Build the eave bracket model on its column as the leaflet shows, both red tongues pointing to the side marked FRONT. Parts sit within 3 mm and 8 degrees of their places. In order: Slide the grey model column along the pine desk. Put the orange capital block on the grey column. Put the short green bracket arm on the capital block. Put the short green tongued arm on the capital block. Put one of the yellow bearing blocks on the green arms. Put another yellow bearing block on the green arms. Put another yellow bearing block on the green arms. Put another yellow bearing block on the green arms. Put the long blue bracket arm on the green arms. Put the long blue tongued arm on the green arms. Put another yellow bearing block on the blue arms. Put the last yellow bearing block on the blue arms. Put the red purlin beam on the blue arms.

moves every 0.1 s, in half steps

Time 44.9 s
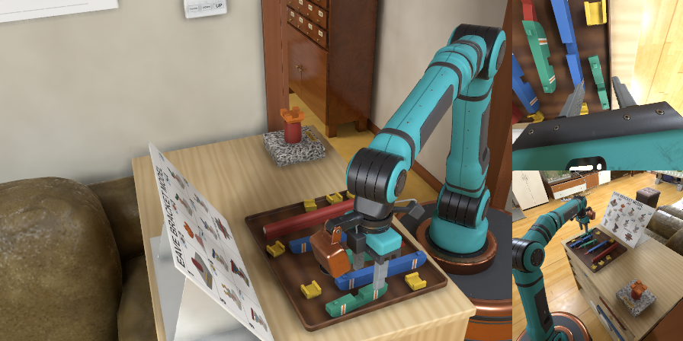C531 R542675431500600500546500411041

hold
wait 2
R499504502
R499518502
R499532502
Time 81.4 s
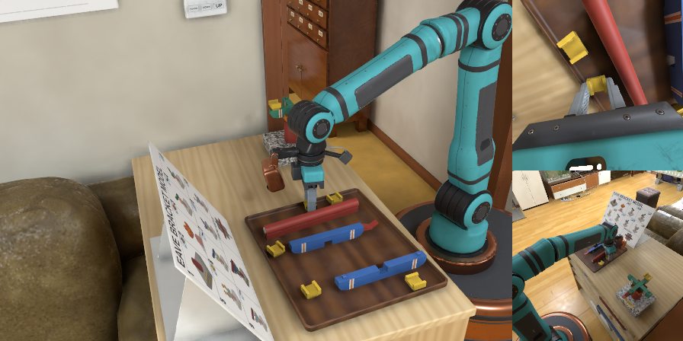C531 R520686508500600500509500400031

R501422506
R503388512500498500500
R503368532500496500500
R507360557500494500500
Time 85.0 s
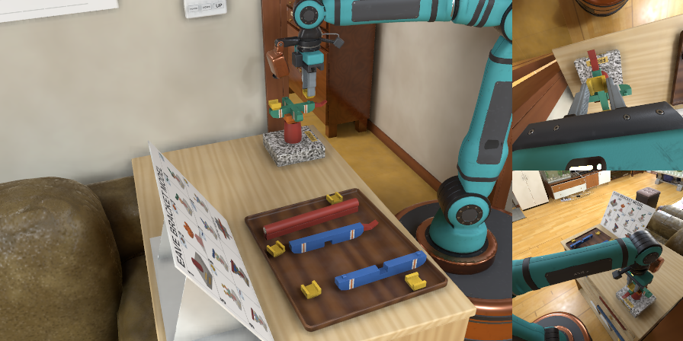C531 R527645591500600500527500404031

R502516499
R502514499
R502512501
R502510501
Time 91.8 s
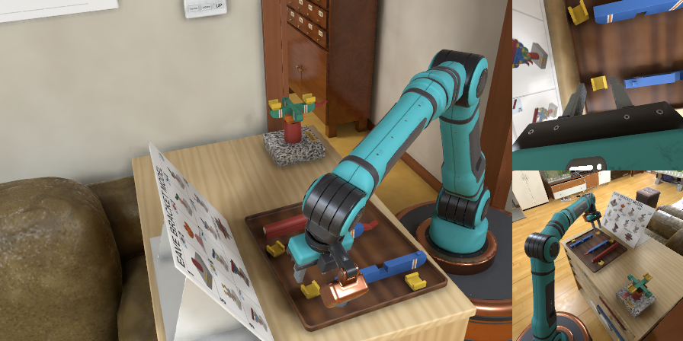C531 R514676436486594531592500540044

R503550503
R501548503
R501540503
R501530503
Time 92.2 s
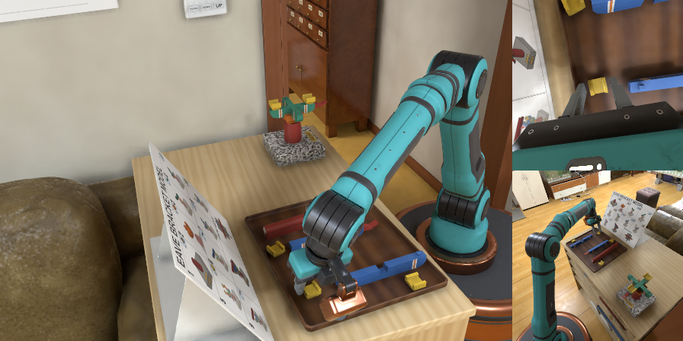C531 R514684436486594531592500540044

R501518503
hold
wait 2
R501498503
hold
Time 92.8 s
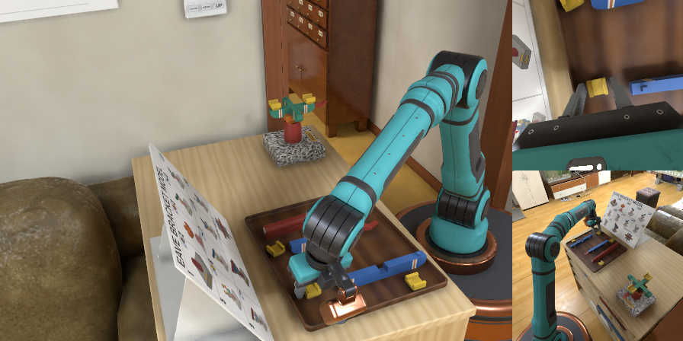C531 R514687436486594531592500540044

hold
R501496503500498500479
hold
hold
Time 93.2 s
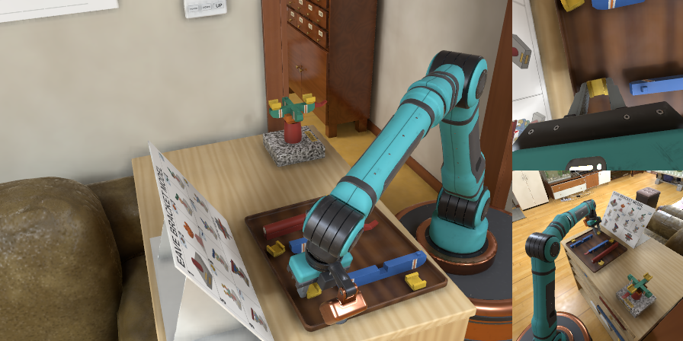C531 R514687436486594531592500540031

hold
R502484501
R502458501
R501424507
R501392518
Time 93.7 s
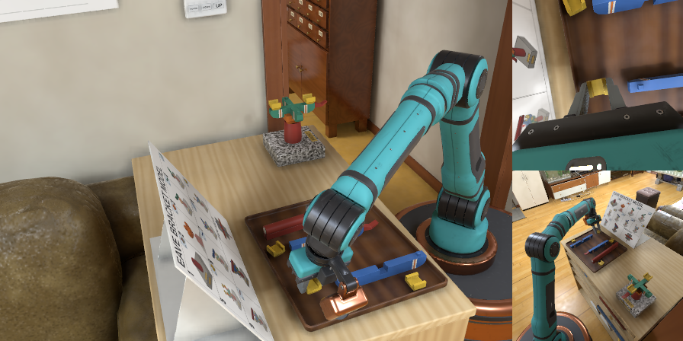C531 R514682436486594531591500540031

R500374539500502500500
R500368570
R500378600500504500500
R498392624
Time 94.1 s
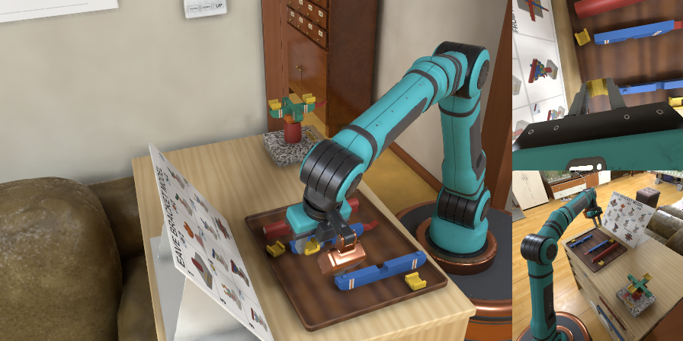C531 R514661446486594531592500540031

R499408639500504500500
R498422649500504500500
R498434655502504501500
R497444659502504501500
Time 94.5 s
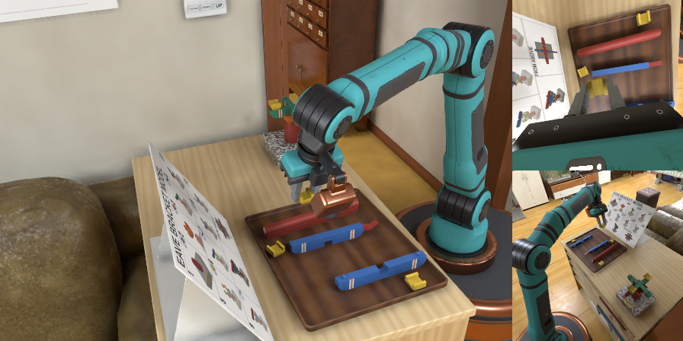C531 R513649466487594531593500538031

R499452662502504501500
R499458663500506500500
R498462665
R496468666500504500500
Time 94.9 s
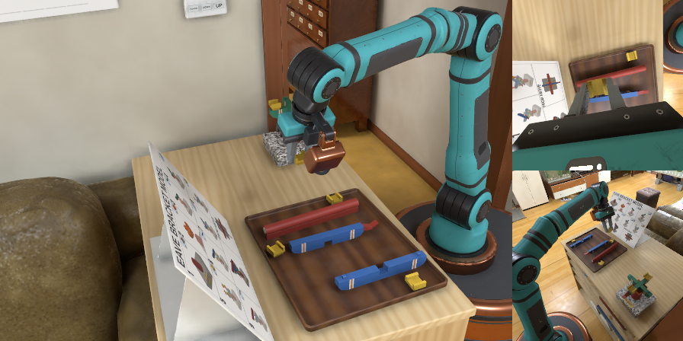C531 R513641492488594531594500535031

R498472666502504501500
R498478668502506501500
R498480668
R497484669502504501500
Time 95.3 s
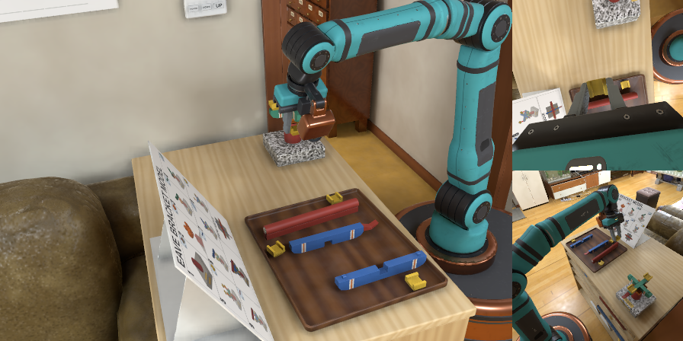C531 R512637523489594531595500533031

R497488668502504501500
R497490668502504501500
R496494668502504501500
R498498668502504501500
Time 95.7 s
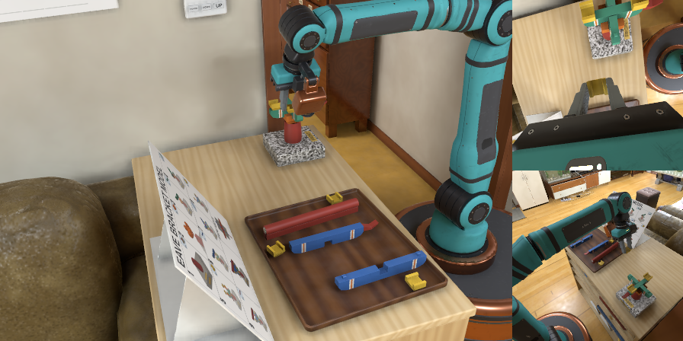C531 R511635551490594532595500531031

R496502667502504501500
R497506667502504501500
R497512658
R497516646
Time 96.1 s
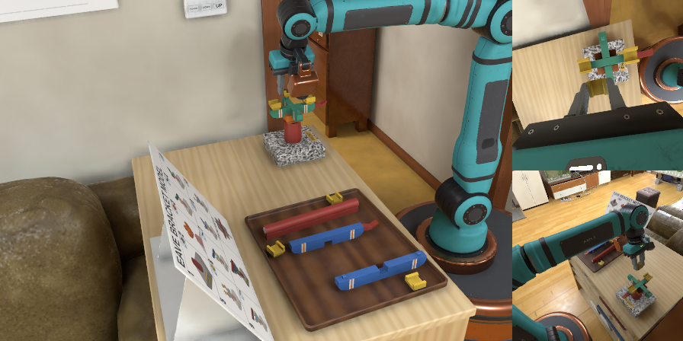C531 R511636578490594532596500529031

R497520627
R498524604
R500524577
R500526550
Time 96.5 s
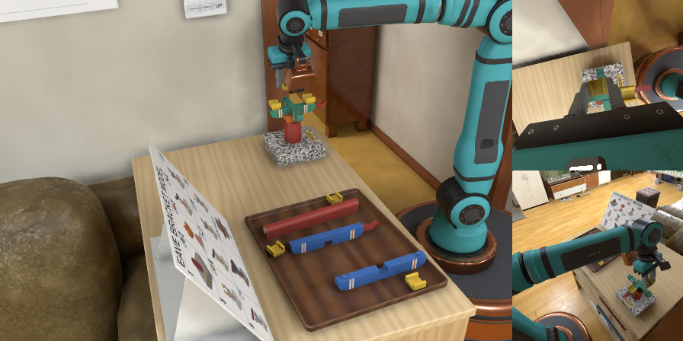C531 R510640596490594532596500529031

R500520527
R500512513500500500500
hold
hold
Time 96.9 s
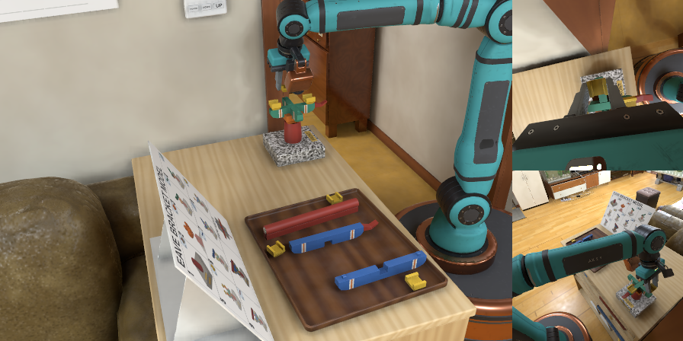C531 R510643601490594533596500529031

R502498499
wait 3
R502498499
R503498497
hold
hold
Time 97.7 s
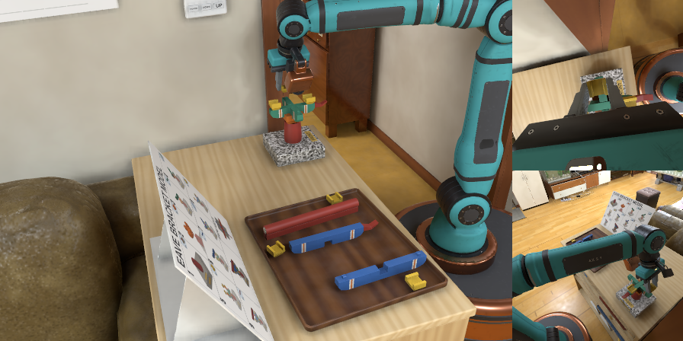C531 R510644600490594532596500528031

hold
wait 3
R504506499
R506514500
R504518499
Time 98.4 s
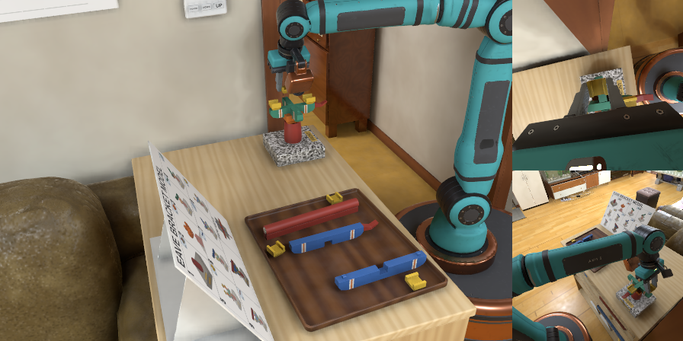C531 R510645600490594532596500528031

R504518499
R502516499
R502514499
R502512501
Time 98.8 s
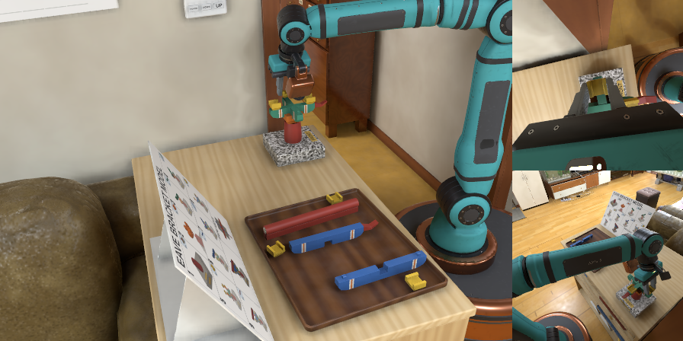C531 R510648600490594533596500528031

R502508501
R502506501
R502504499
hold
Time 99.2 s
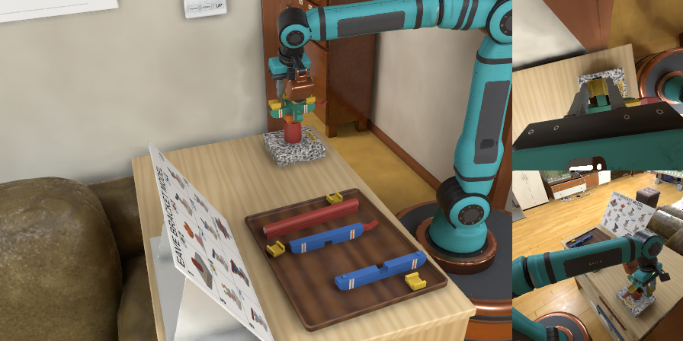C531 R510650600490594532596500528031

hold
hold
R502498501500502500513
hold
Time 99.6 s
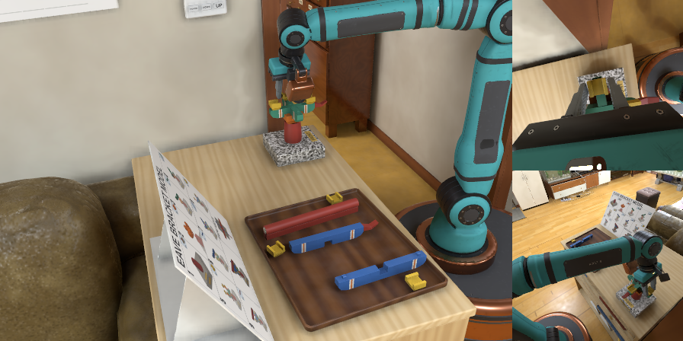C531 R510650600491594533596500528045

hold
hold
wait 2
R502472499
R504446495
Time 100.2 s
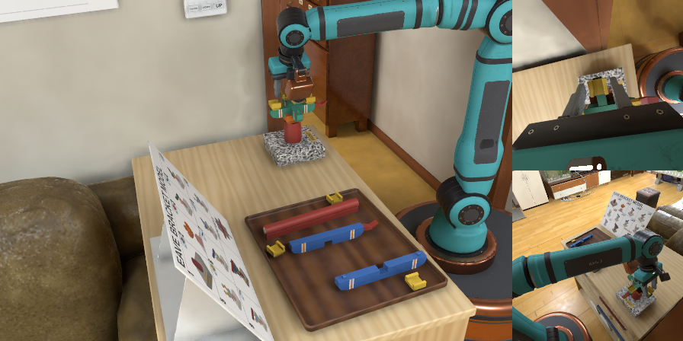C531 R510649600491594533596500528044

R509424476
R518420451498498499500
R530438411494496498500
R540462376490496497500
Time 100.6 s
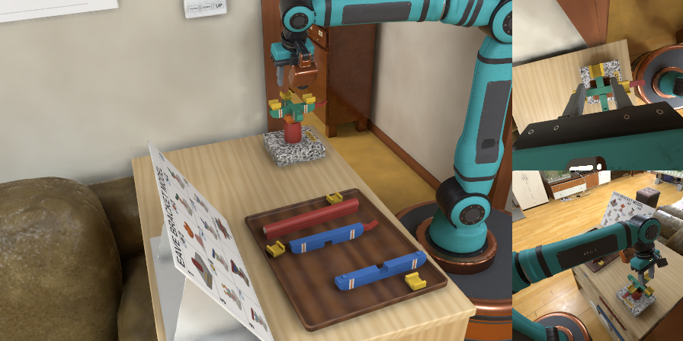C531 R513636591491595531596500529044

R546488353487494496500
R550502344483494495500
R551514342481494494500
R551522342479494493500
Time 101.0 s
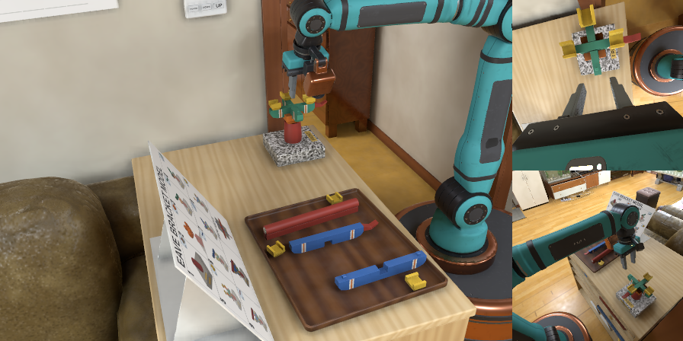C531 R520636569492597524595500532044

R550532342479492493500
R549540345479492493500
R549552350479492493500
R548564353479492492500
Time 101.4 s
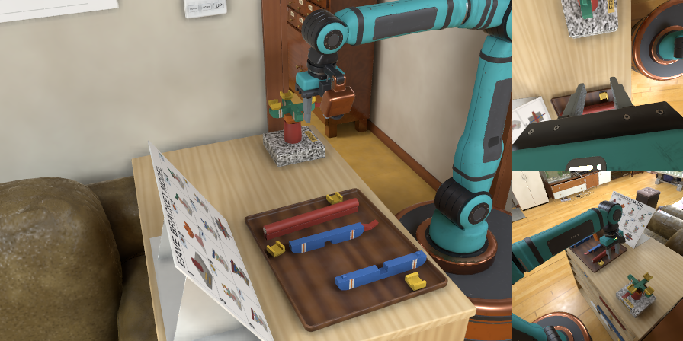C531 R529644540495599512593500536044

R546580363479494492500
R541592374481494493500
R534600399483496493500
R526604422487496495500
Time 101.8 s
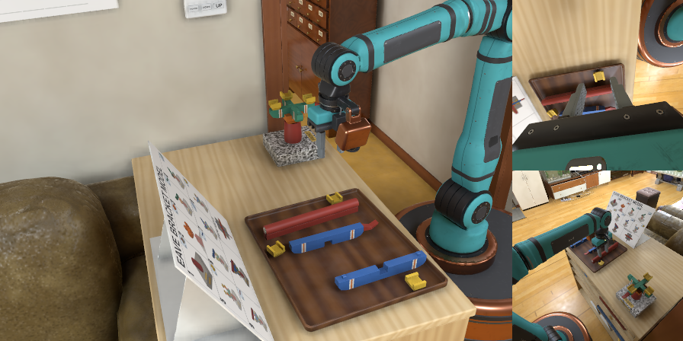C531 R534657522498600504592500539044

R518596451
R511584470
R506564485
R504544495
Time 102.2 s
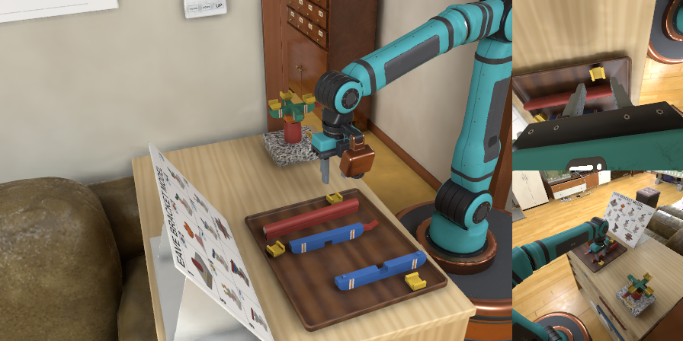C531 R536672515500600500592500540044

R503524499
hold
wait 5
R501498503
hold
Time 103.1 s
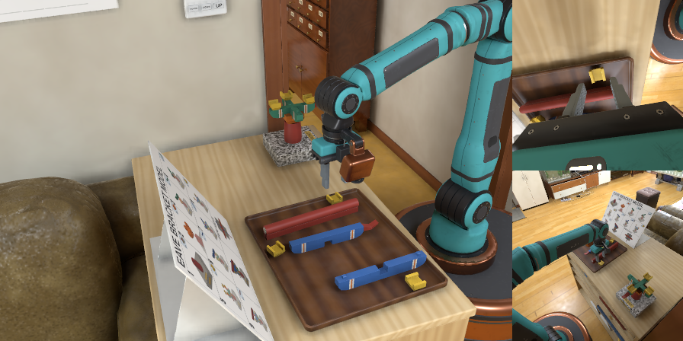C531 R537675515500600500592500540044

hold
hold
R501512503
R501528503
R501544503
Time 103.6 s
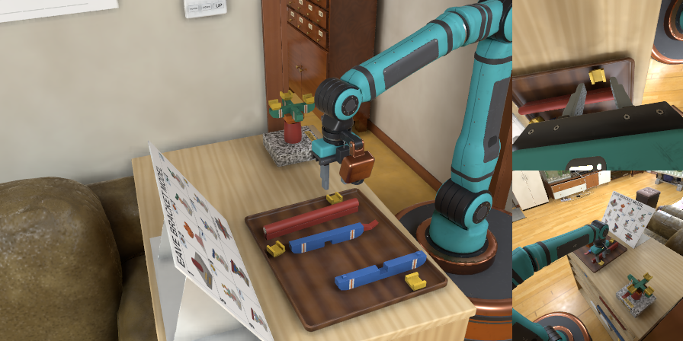C531 R536677515500600500592500540044

R501552503
R501548503
R502542501
R502530501
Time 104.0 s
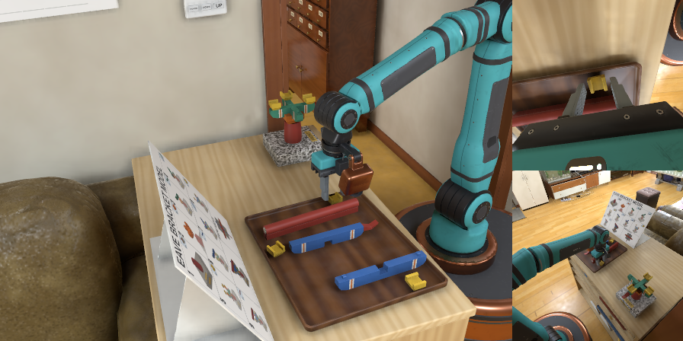C531 R536684515500600500592500540044

R502518501
hold
hold
R502500501
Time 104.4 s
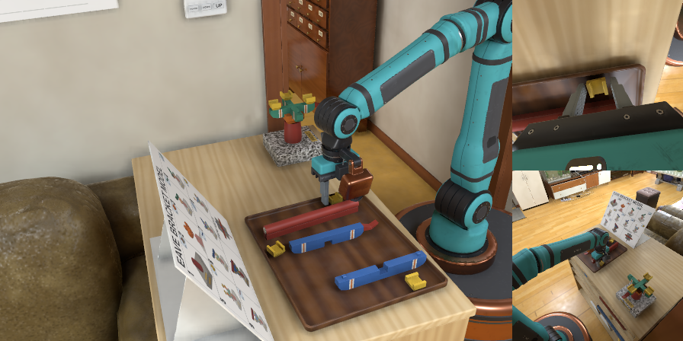C531 R536688515500600500592500540044

hold
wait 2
R502498501500500500479
hold
hold
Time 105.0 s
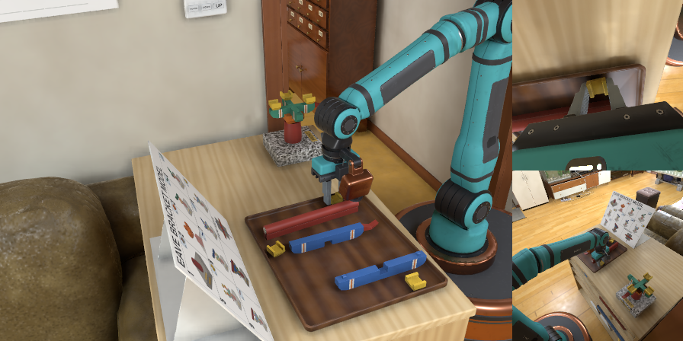C531 R536688515500600500592500540032

hold
R499484502
R499460502500500500492
R500426504
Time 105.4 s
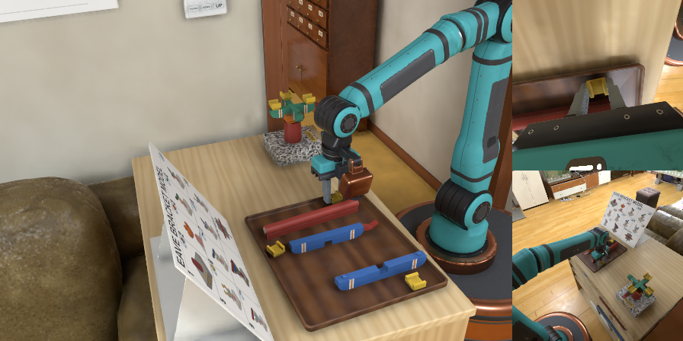C531 R536686515500600500592500540031

R500394509
R495370522500502500500
R489358541500506500500
R481360568500508500500
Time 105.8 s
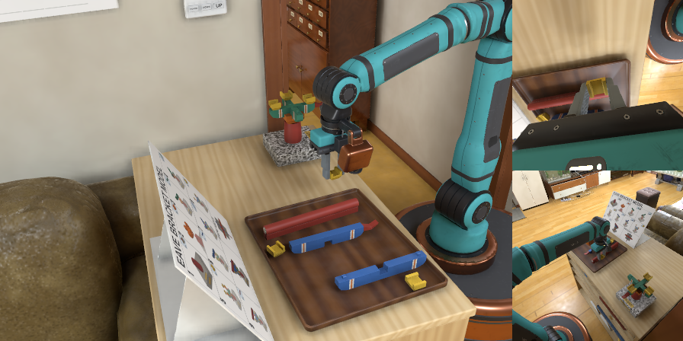C531 R535667518500600500592500539031

R474372593500508500500
R466390616500510500500
R461410631502510501500
R459432643502510501500
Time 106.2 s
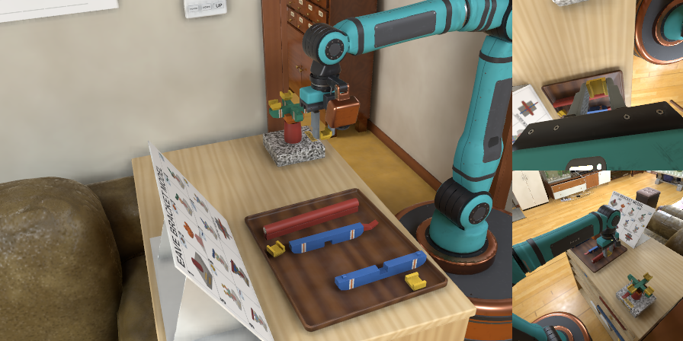C531 R530647535500600499594500534031

R456450650502508501500
R457468648503508499500
R458482640503508499500
R463496621
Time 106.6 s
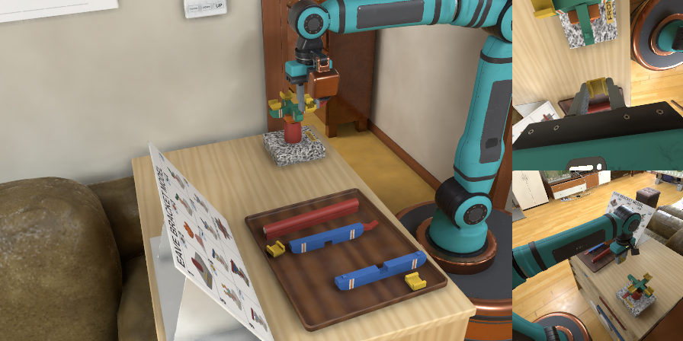C531 R524641556500600499595500530031

R471506602
R479514577
R487520552
R493518529
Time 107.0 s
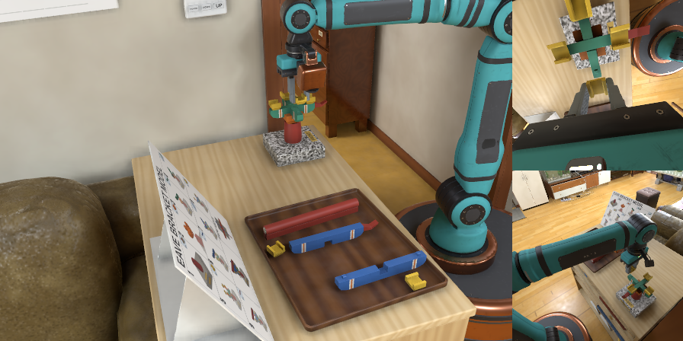C531 R518643573501600499596500528031

hold
R501504504
hold
hold
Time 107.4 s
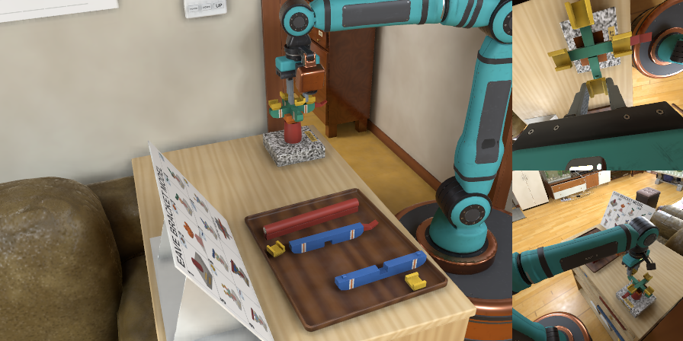C531 R518644574500600500596500528031

hold
hold
hold
hold
R502498499
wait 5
R502506501499502502500
R502514501
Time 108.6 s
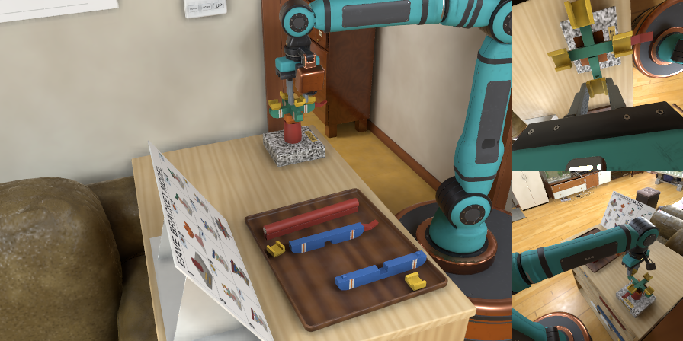C531 R518645574500600500596500528031

R502518501
R502518501
R502516501
R502514501
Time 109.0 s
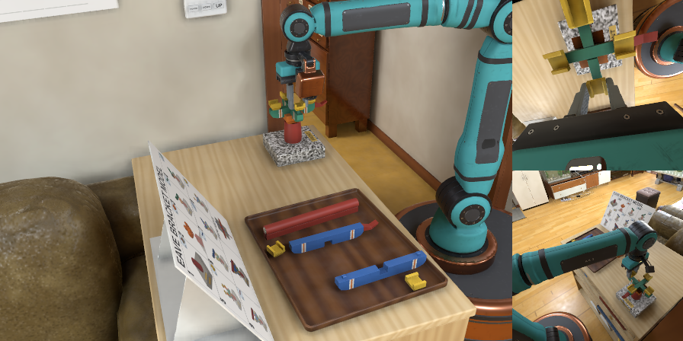C531 R518648574500600499596500528031

R502512501
R502510501
R502508501
hold
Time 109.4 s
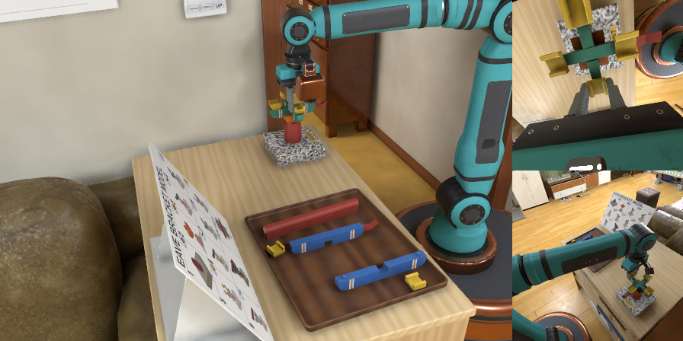C531 R518650574500600499596500528031

R502502501
hold
hold
hold
R502498499500500500513
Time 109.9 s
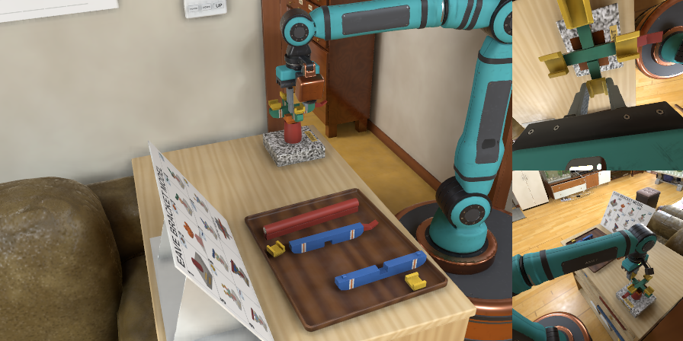C531 R518651574500600499596500528031

hold
hold
hold
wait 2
R502472501
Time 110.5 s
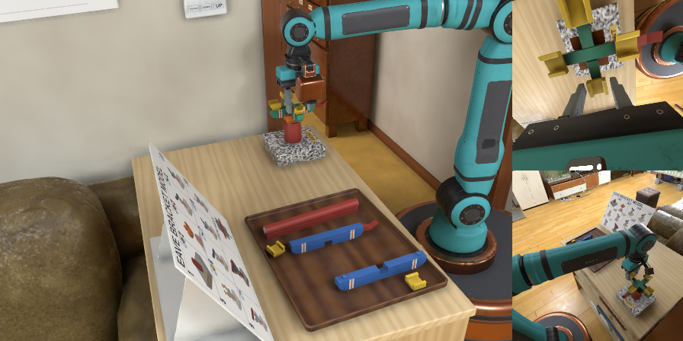C531 R518651574500600499596500528044

R502444499
R508412488
R513400468500498500500
R525418426502488501500
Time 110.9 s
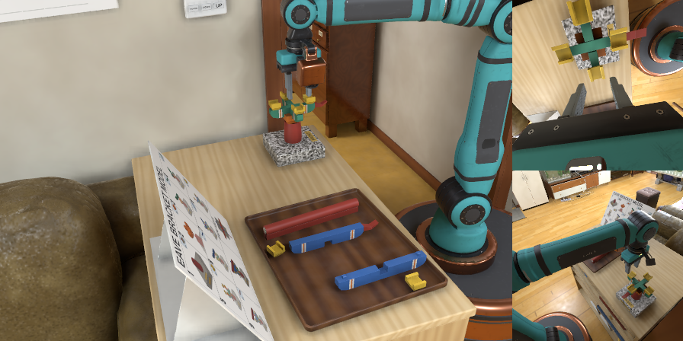C531 R518639573500600499596500528044

R538446384500474500500
R548474356500460500500
R552488345500450500500
R554496340500444500500
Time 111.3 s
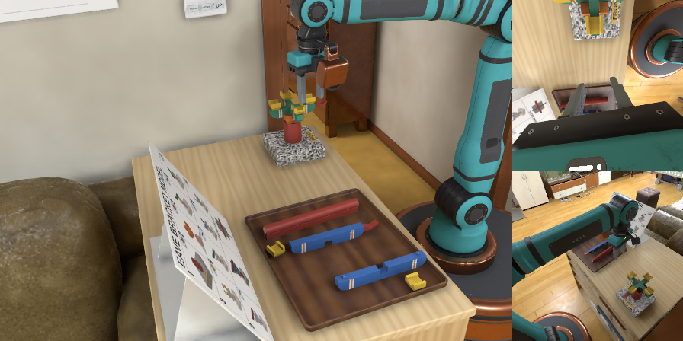C531 R526633549500600501587500549044

R555502339498438499500
R555508339498434499500
R554512341498432499500
R553516340499430499500
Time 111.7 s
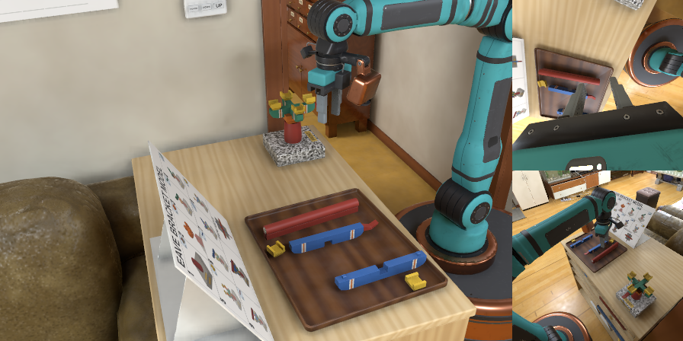C531 R534634522500600501563500577044

R553520341499428499500
R552526342497428500500
R553532343497428499500
R553536346497430499500
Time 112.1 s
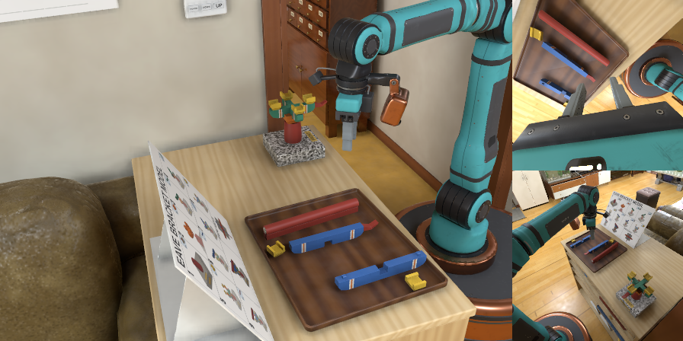C531 R543639496499600501527499596044

R552544347497432499500
R549552349498434499500
R549562352498436500500
R547574358498440500500
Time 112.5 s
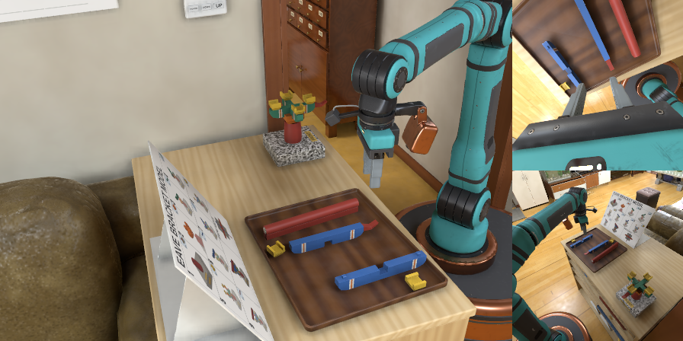C531 R550647471499600501490499599044

R544584368498446500500
R538594388498460500500
R530600412498472500500
R521596441
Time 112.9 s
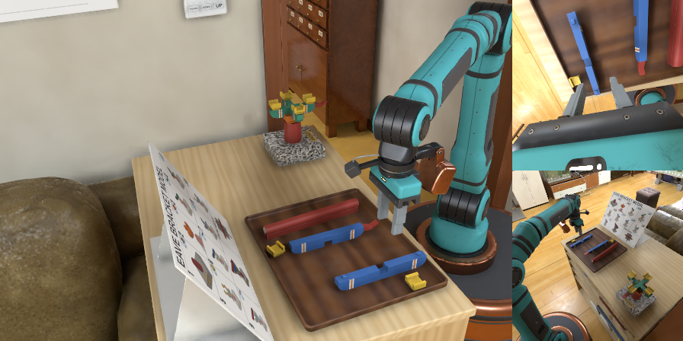C531 R556663452499600500468499595044

R514584464498492499500
R508564482
R505544491
R503524499
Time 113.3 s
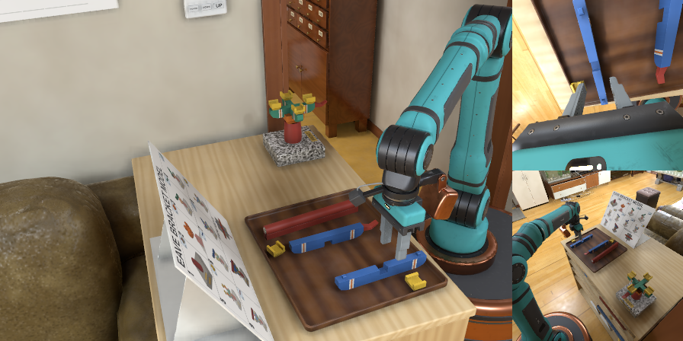C531 R558674449500600500466500594044

hold
hold
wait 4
R501496504
hold
